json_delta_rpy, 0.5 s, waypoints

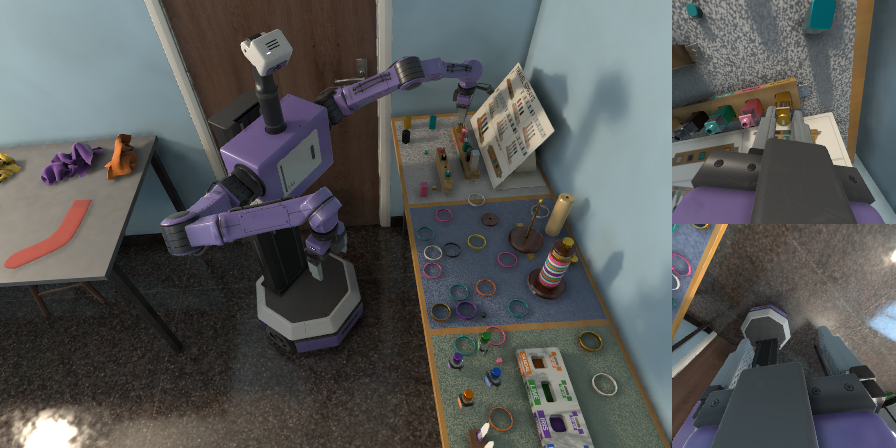R 451 -270 313, 0 0 -100, 0 -100 0, 94. L 375 706 97, 0 0 -100, -23 97 0, 24. Base. Camera 925 -753 1263, -43 48 -77, 80 59 -9

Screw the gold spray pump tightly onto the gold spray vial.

{"right": {"position": {"x": -0.4, "y": -0.1, "z": 0.0}}, "left": {"position": {"x": -0.1, "y": -0.2, "z": -0.2}, "rotation": {"roll": 0.1, "pitch": -0.1, "yaw": -17.9}, "grip": 0.13}, "base": {"forward": -0.1, "left": 0.0, "turn_left": 0.0}}
